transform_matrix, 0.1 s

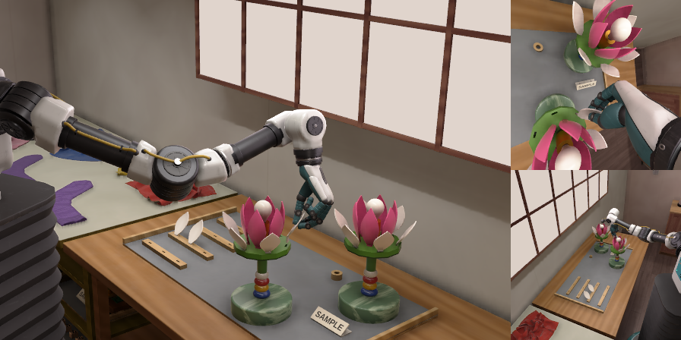R 333 -678 252, -31 41 -86, 19 -86 -48, 0, tips 15 40 125, 24 53 125, 6 53 125, -10 41 61, -22 40 55. Base. Camera -1087 -1291 915, 84 43 -33, 46 -89 1
matrix: 0.933 0.190 -0.305 0.333 0.309 -0.859 0.409 -0.678 -0.185 -0.475 -0.860 0.252; gripper: 0.000; thumb: 0.015 0.040 0.125; index: 0.024 0.053 0.125; middle: 0.006 0.053 0.125; ring: -0.010 0.041 0.061; little: -0.022 0.040 0.055
base: 0.000 0.000 0.000

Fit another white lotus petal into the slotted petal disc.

matrix: 0.935 0.180 -0.307 0.330 0.301 -0.859 0.415 -0.677 -0.189 -0.480 -0.857 0.251; thumb: 0.015 0.045 0.123; index: 0.023 0.051 0.125; middle: 0.006 0.050 0.124; little: -0.021 0.040 0.056
